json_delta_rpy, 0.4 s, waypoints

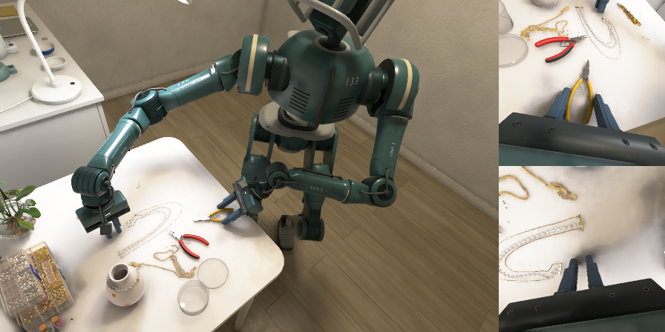R 467 -524 17, 3 4 -100, 71 -70 -1, 17. L 360 -232 16, 26 -65 -71, -93 -37 0, 45. Camera 856 -214 784, -68 4 -74, -8 99 13

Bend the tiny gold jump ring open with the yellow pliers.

{"right": {"position": {"x": 0.6, "y": 2.0, "z": -7.1}}, "left": {"grip": 0.28}}
